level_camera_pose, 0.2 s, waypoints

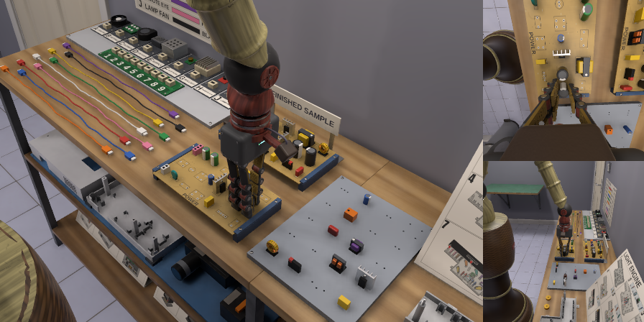R 18 632 622, 0 100 0, 70 0 71, 20. Camera 668, 1 65 76, 100 -1 0
R505658405500600500570500571020

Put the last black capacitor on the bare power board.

R504658405500600500570500571035
